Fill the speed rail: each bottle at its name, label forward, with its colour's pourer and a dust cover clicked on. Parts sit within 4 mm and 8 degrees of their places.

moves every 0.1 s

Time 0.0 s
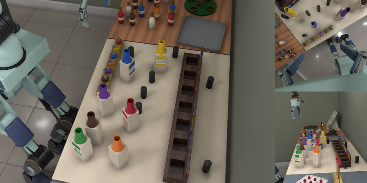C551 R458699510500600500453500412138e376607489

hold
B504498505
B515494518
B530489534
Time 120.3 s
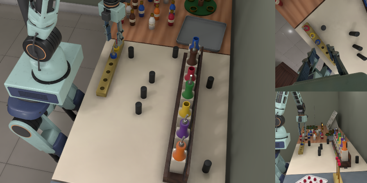C551 R472743525500600499583500444047e439610470

R491524516
R496516507
R499508502
R500503500
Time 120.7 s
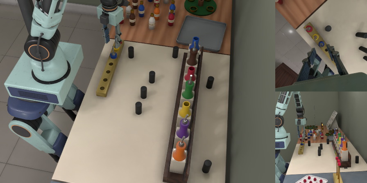C551 R470749528500600500583500444047e448613474

R500500499500500500500
hold
hold
hold
R501505500
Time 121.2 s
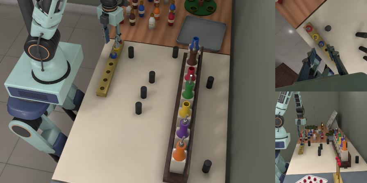C551 R470749528500600500583500444048e448613474

R501511500
R500519500
R500526500
R500529500
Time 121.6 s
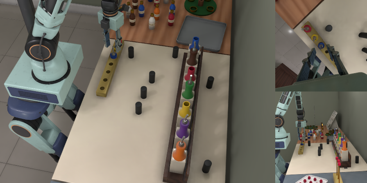C551 R470757528500600500583500444047e455617477

R500528500
R500520500
R500513500500500500460
R500507500500500500460
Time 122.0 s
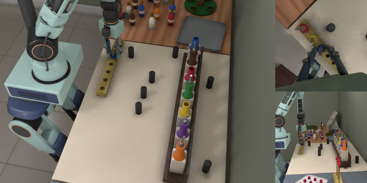C551 R470766528499600500583500444048e462621483

R500504500500500499460
hold
hold
R500499500500500500462
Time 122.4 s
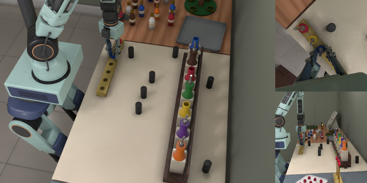C551 R470767528500600500583500444030e462622484

hold
R500500500
hold
hold
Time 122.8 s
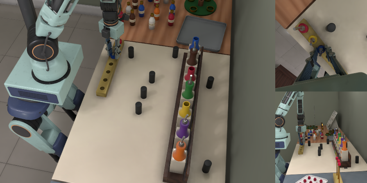C551 R470767528500600500583500444029e462622484

hold
R500494500
R500487500
R501479499
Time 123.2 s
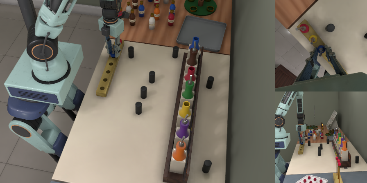C551 R470763528500600500583500444029e460620483

R504473499
R516471498
R528472497e496496477
R539473496
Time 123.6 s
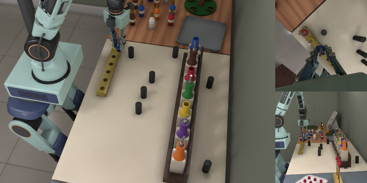C551 R479751527500600500583500444029e454616474

R544475495
R547476495
R548477494500500500500
R548478494
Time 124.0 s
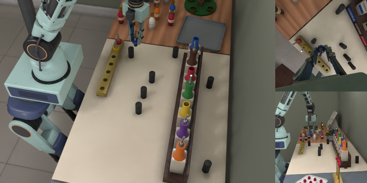C551 R499740525499600500583501444029e458618467

R549479493
R549480494
R549479494
R548479494
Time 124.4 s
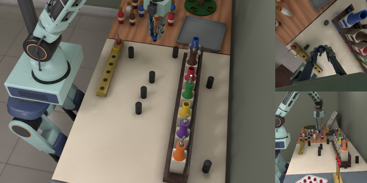C551 R520731522499600500583501444029e465622465

R549479494e521516496
R549480494
R549481494
R550482494
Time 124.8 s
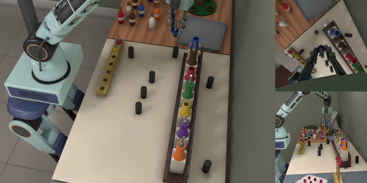C551 R541722519499600500583501444029e475630464

R549485494
R545490495
R537496496
R524501497
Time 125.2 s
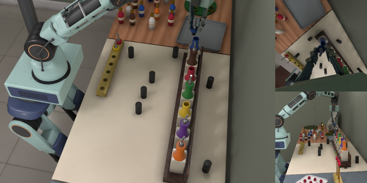C551 R559719517499600500583501444029e485641469

R513506498
R505505500
hold
hold
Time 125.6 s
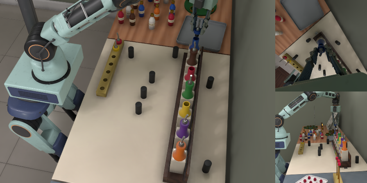C551 R561720517500600500583500444029e487644471

hold
hold
R500502500
R500506500
R500511500
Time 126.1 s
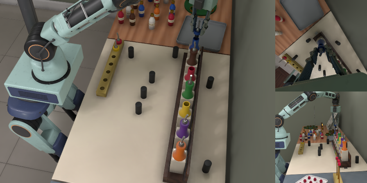C551 R561722517500600500583500444029e487644470

R500514500
R500516500
R500517500
R500517500
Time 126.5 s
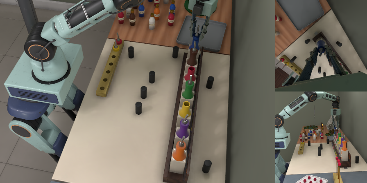C551 R561729517500600500583500444029e488645470

R500516500
R500515500
R500517500e504506495
hold
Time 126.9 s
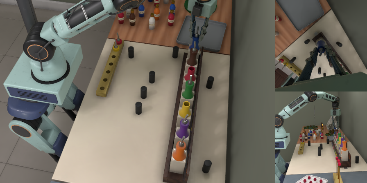C551 R561729517501600500583499444029e489646469

hold
R500517500500500501500
hold
R500516500
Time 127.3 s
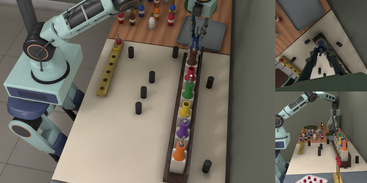C551 R561729517501600500583499444029e489646469

R500511500
R500506500
R500501500
R500498500
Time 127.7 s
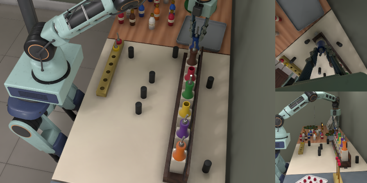C551 R561729517500600500583500444029e488646469

R500497500
hold
hold
hold
R500501500
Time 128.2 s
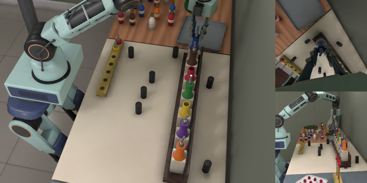C551 R561729517500600500583500444029e488646469

R500503500500500500518
R500501500
hold
R500499500
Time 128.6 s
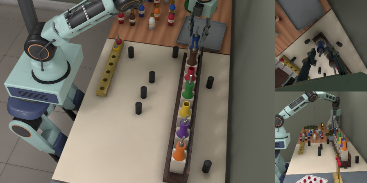C551 R561729517500600500583500444047e489646469

hold
hold
hold
R500495500
R500487500
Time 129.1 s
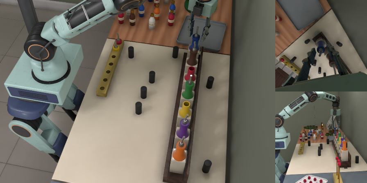C551 R561728517500600500583500444048e488646469

R500475500
R499466501
R494457503
R488453505
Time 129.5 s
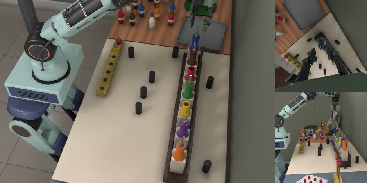C551 R560714517500600500583500444047e486642471

R478458508
R469467513
R460478517e476475496
R455488519e474476494
